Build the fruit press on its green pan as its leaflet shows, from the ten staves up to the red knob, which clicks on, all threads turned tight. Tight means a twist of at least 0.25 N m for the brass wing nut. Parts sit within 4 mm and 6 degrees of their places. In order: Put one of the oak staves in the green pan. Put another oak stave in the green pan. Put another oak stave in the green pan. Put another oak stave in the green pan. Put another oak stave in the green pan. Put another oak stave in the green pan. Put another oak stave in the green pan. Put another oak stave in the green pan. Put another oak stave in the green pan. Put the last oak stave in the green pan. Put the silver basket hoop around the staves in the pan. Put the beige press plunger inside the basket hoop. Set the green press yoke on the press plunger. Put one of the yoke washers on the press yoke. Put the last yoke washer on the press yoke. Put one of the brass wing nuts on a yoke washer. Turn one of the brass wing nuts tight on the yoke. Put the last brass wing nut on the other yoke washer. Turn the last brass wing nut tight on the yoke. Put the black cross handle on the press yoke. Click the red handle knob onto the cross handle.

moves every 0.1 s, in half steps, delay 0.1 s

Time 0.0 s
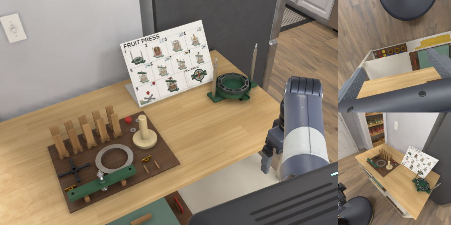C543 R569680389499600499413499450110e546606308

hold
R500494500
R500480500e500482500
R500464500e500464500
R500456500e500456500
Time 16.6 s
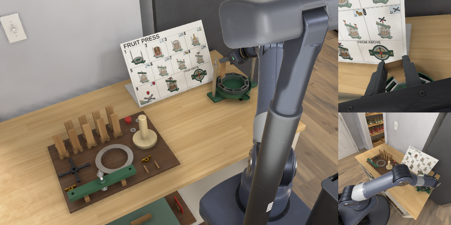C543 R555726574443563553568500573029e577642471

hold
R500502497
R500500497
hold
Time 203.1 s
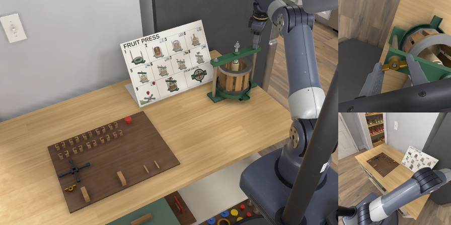C543 R592708575500600501454500411041e596633490

R499498494499602502500
R499498494499604502500
R499498494499604502500
R498498493500604503500
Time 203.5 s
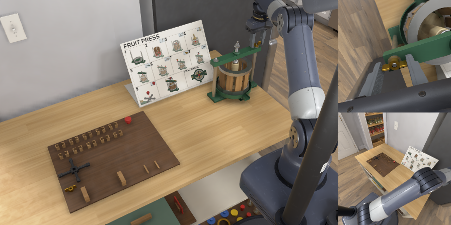C543 R592708575500600500406500466041e596633491

R498498493500604503500
R498498493500604503500
R496498495500604503500
R496498495500606503500
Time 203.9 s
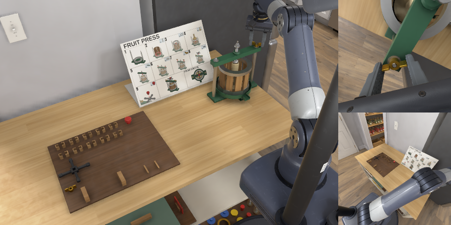C543 R592708575501600501409500541041e596633490

R496498495500604503500
R498498496500584503500
R501498498499542502500
R504498498500512500500
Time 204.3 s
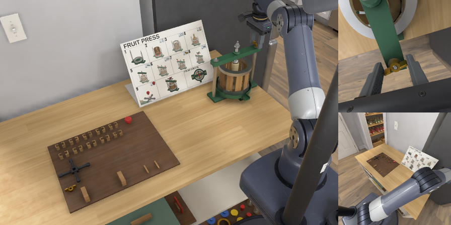C543 R591708574500600500459500591041e596633490

hold
R502498497
R502498497500500500511
hold
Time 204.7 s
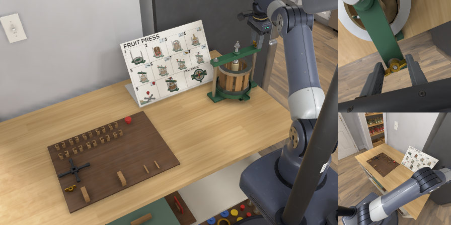C543 R591708574500600500464500593040e596633490

hold
hold
R500488500
R501466498
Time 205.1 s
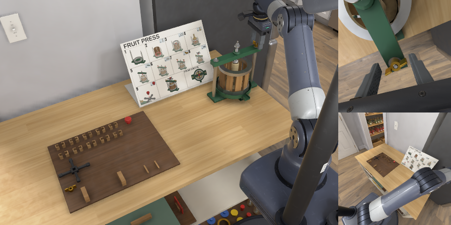C543 R592708574500600500464500593051e596633490

R491456493502494501500
R474460482502486501500
R446472468503472502500
R416478455506456502500
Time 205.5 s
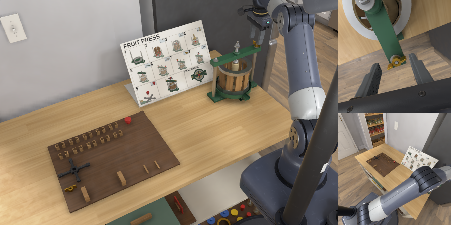C543 R589701573499600501459499591051e595630488

R400486443506448502500
R394494435506444502500
R394504428506442499500
R398512426504442498500
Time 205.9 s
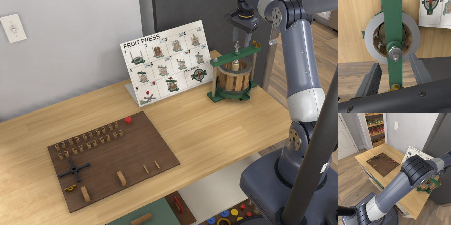C543 R568698561497600504429495570051e587619477

R404518425501442498500
R406526419501442498500
R413532417500444497500
R416536416497444498500
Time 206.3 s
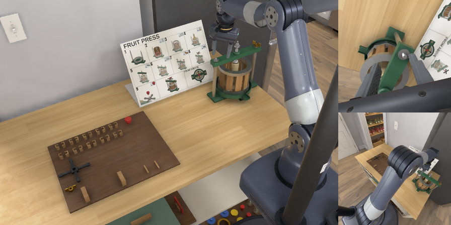C543 R546702545496600505405495532051e579613467

R416538416497444498500
R417540415497444498500
R418542413497444498500
R418542416497444498500
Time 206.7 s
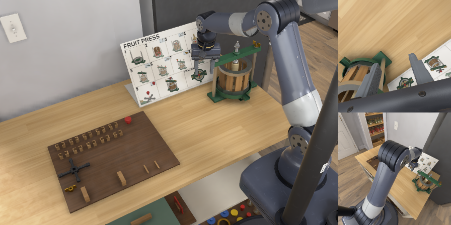C543 R527711526497600502401498489051e570612461

R416540416500444497500
R416540416500444497500
R414538418498444499500
R411536418499444502500
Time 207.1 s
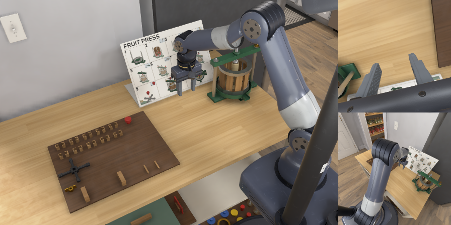C543 R508720507500600501414500448051e560615456

R411536418500442500500
R415534421500444500500
R413536420502444501500
R415536421502444501500
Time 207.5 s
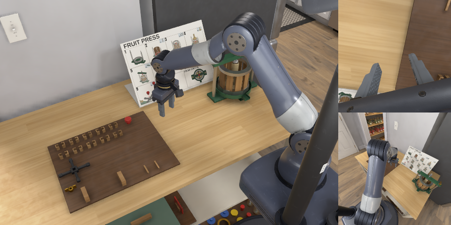C543 R488729489500600500445500416051e547620451

R413536420500444500500
R414536418500444500500
R414538418499442502500
R414538418499442502500
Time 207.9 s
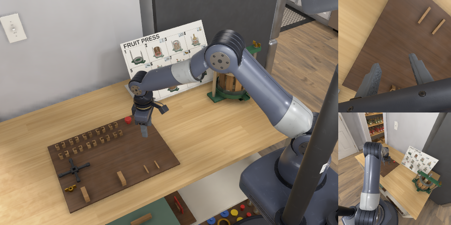C543 R469737471500600501485501401051e534630444

R414538418500444500500
R417536420500446500500
R427532431499452502500
R445522450499464502500
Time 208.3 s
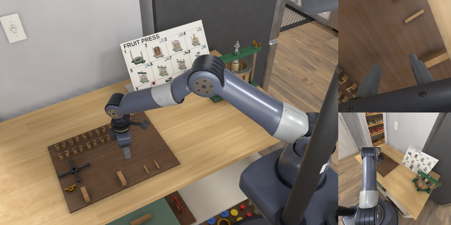C543 R450746453501600500529500404051e521644435

R466512469499478502500
R488504486500490500500
hold
hold
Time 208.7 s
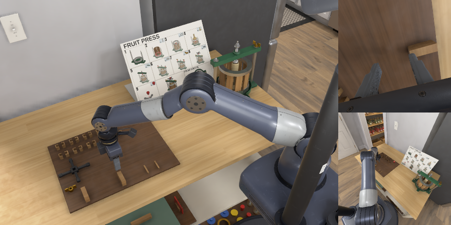C543 R441750445501600500547500412051e517653431

hold
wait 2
R503498502
hold
hold
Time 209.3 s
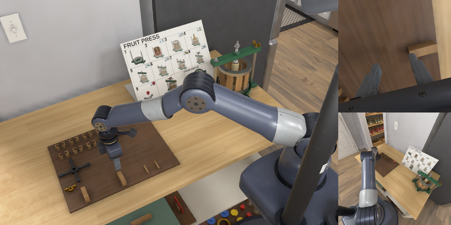C543 R441750446501600500547500412051e517653432

R503498500
hold
B500501500
B500508500
B500521500
B500536501
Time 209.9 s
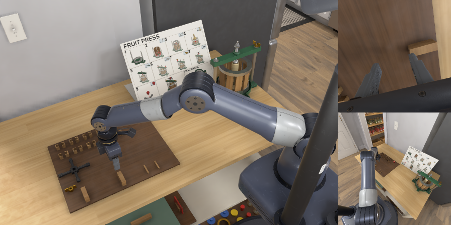C543 R440750445500600500547500411051e516653431

B499547501
B499554501
R503498500 B500557501
B500556501
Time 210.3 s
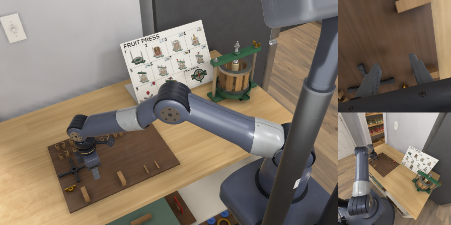C543 R421750434501600500547500412051e499653422

B499549501
B499538500
B500526500
B500512500
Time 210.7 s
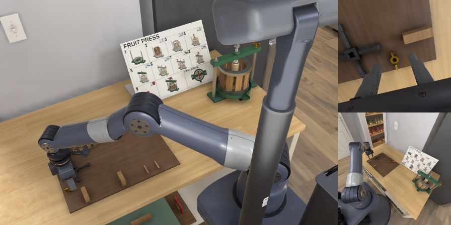C543 R403750424501600500547500412051e480653411

hold
hold
hold
hold
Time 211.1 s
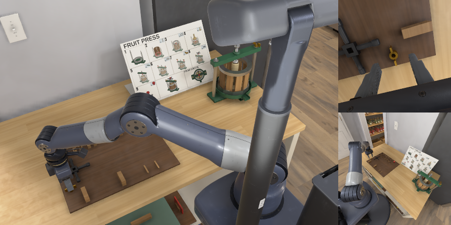C543 R402750424501600500547500412051e477653410

R500522503500500500478
R501544506
R502550504
R502538501
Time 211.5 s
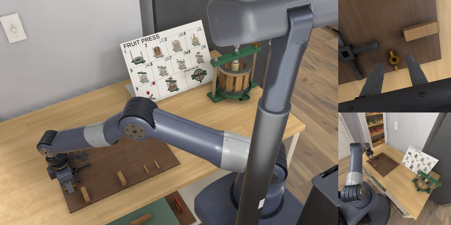C543 R402757424501600500547499412036e476657410

R503522500
hold
hold
hold
R503498500500500500479
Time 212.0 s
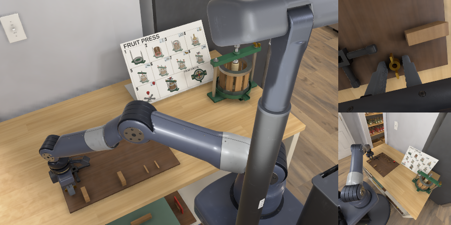C543 R402761424501600500547500412029e475660410

hold
hold
hold
hold
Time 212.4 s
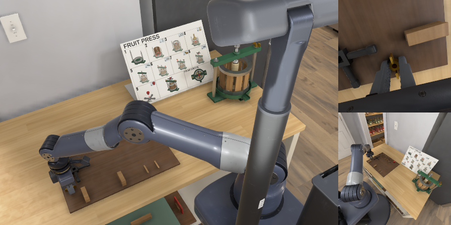C543 R402761424501600500547500412017e475660410

hold
R503484500
R503462500
R509450507502502501500
R524452521500506500500
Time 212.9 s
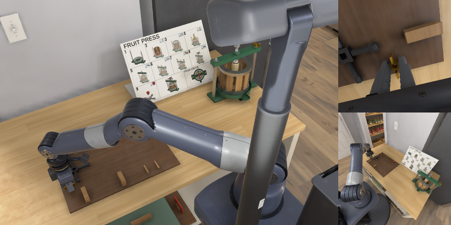C543 R402756425501600500547500412017e475658410

R548458542500514500500
R574458565500520500500
R589460577500522500500
R593464583500524500500
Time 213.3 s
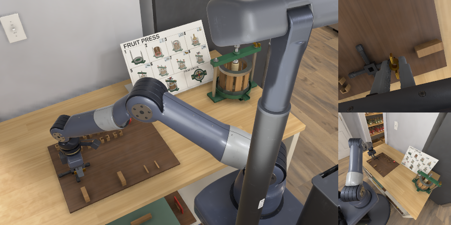C543 R414747436500600500536500407017e482644415

R594466584500524500500
R594466581501524498500
R593466583501524498500
R596464585498526499500
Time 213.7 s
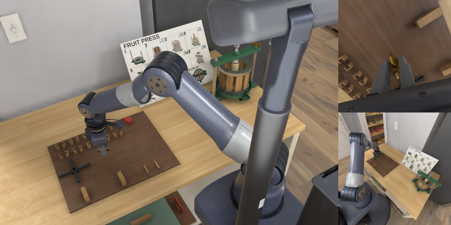C543 R434740454500600500518500402017e494630424

R596464585498526499500
R593466583501524498500
R591466581501524498500
R593464583501524498500
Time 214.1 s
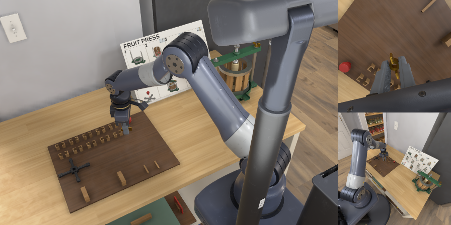C543 R454732473500600500499500400017e508622432

R596464582500524500500
R596464582500524500500
R594464584501524498500
R594466584501524498500
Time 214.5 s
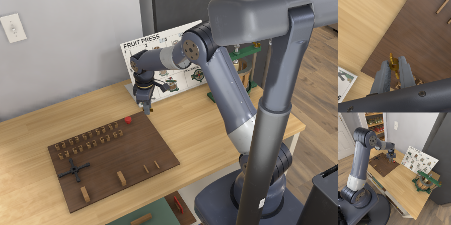C543 R475724491500600499481500402017e520617438

R594466584500524500500
R593466583500524500500
R591466581501524498500
R593464583501526498500
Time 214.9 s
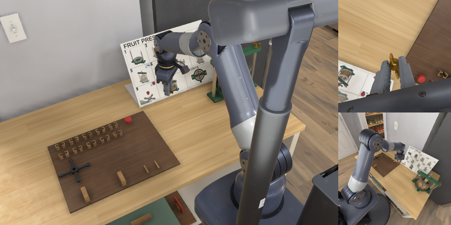C543 R495717510500600499463499407017e531616445

R591464581501526498500
R593466583501524498500
R593466583500524500500
R593466583500524500500
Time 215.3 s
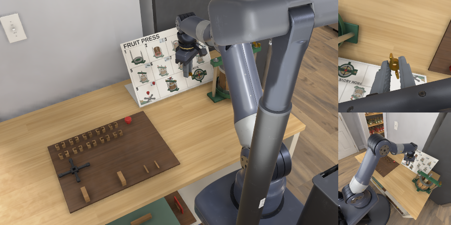C543 R515710529501600499446500416017e539619453

R594466581501524498500
R591466578501524498500
R578470569500520500500
R559478551502516501500
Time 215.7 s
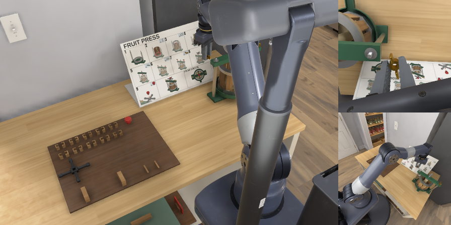C543 R535702547501600499431500428017e548627463

R535486530503510500500
R514492511501504498500
hold
hold
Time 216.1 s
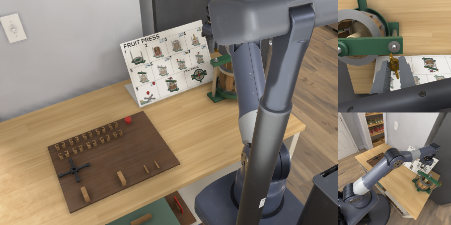C543 R542700554501600499427500432017e552634469

hold
hold
hold
R498500496
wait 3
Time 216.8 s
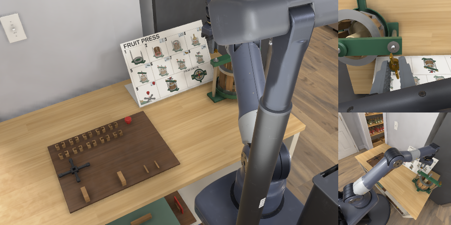C543 R541700553501600499427500432017e551634469

R507508488
R514516478
R513518480
R508518486
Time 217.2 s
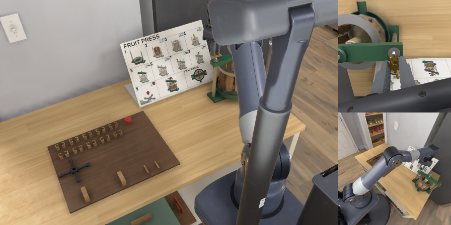C543 R543703551501600499427500432017e552631467

R503514492
R501510496
R501510498
R501512498
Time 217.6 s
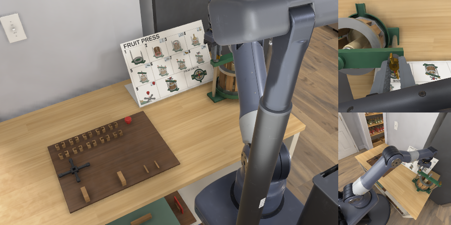C543 R544706550501600500427500432017e553630466

hold
hold
R500500497500500500534
hold
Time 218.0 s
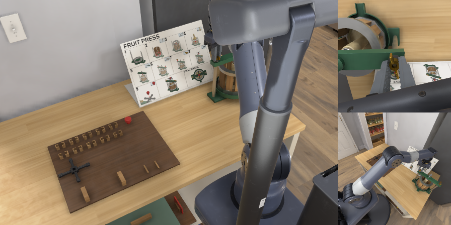C543 R544707550501600499427500432017e553630467

R500500497
hold
hold
hold
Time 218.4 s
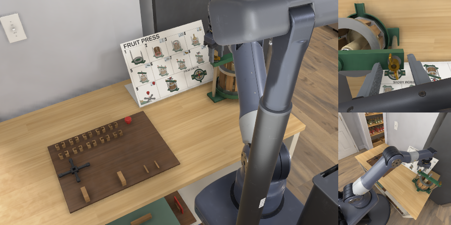C543 R544708549501600499427500432050e553631467

R501496496
R503486477502500501500
R502476458
R498480450
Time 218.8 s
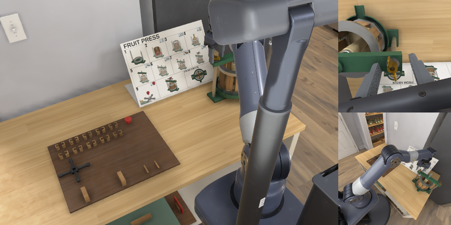C543 R544706546500600500427500432051e553628465

R487494455
R473500469
R461500485
R455500506
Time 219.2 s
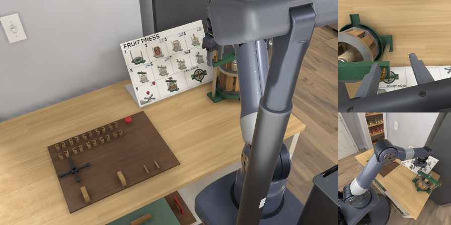C543 R540704539500600500427500432051e552620458

R458498525
R472500539
R488500544
R512500540
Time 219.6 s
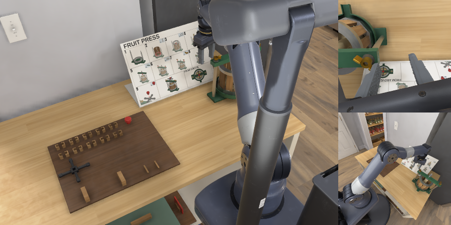C543 R533705545501600500427500432051e548625462

R532498527
R544498509
R549498490
R545500469
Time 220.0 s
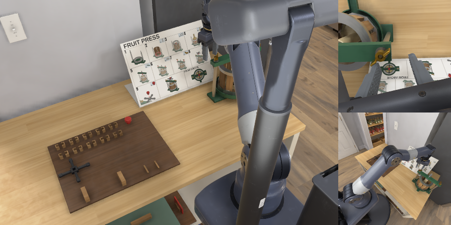C543 R539705549500600500427500432050e550631466

R531500453
R510498452
R488498457
R470500474
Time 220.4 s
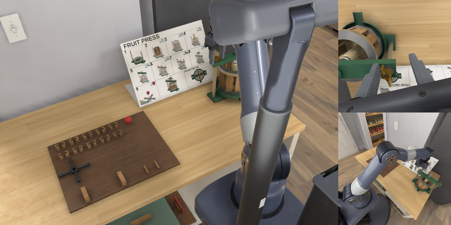C543 R543705541500600500427500432052e553622460

R457500490
R456498511
R459498529
R475498542
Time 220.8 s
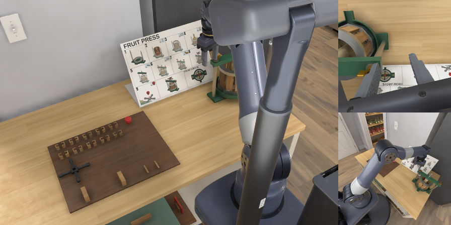C543 R535705541501600500426500432051e550622459

R494500543
R519500535
R534500524
R545498504
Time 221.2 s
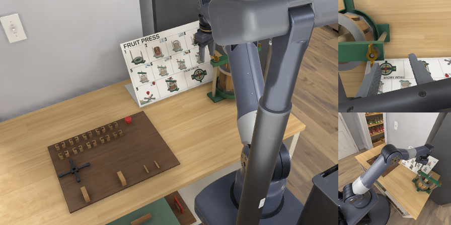C543 R535705549500600499427500432050e548630466

R548498484
R540498465
R527500452
R505500451
